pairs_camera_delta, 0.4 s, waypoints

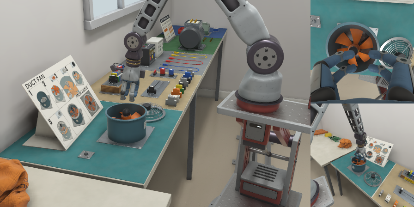R -110 -20 1447, -13 90 42, 14 -40 90, 29, tips 19 -23 131, 18 21 130, -18 22 130, -18 -22 131. Base. Camera 713, 0 -92 -40

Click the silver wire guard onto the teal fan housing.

position x=+34 y=-39 z=+80 rotation rx=+5.5 ry=+4.2 rz=+19.5 grip=+35 thumb thumb_x=+0 thumb_y=-18 thumb_z=+12 index index_x=+0 index_y=+20 index_z=+12 middle middle_x=+0 middle_y=+19 middle_z=+12 ring ring_x=+0 ring_y=-19 ring_z=+12
